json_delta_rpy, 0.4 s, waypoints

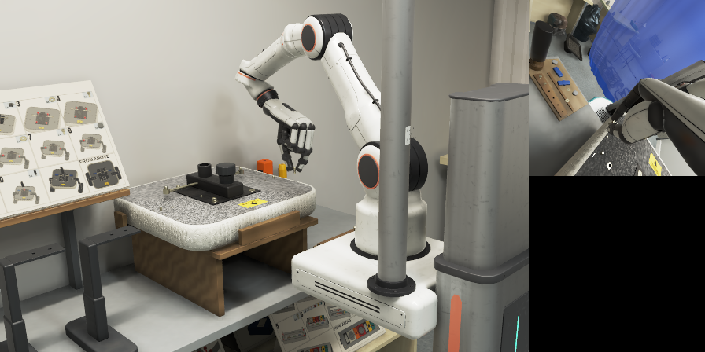R 539 -187 292, -10 15 -98, -93 -37 3, 0, tips 21 52 177, 23 79 178, 9 63 95, -14 59 84, -30 57 76. Base. Camera -692 1026 748, 72 -64 -27, -67 -74 -3

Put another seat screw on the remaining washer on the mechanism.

{"arm": {"position": {"x": -2.7, "y": 120.7, "z": 22.8}, "rotation": {"roll": 0.1, "pitch": -0.2, "yaw": 8.7}, "thumb": {"thumb_x": 0.7, "thumb_y": 5.8, "thumb_z": -1.5}, "index": {"index_x": 0.6, "index_y": -5.9, "index_z": -1.5}, "middle": {"middle_x": 0.0, "middle_y": 0.0, "middle_z": -0.2}, "ring": {"ring_x": -0.3, "ring_y": 0.4, "ring_z": -0.2}, "little": {"little_x": 0.6, "little_y": -0.1, "little_z": 0.0}}, "base": {"forward": 0.1, "left": -0.1, "turn_left": 0.0}}
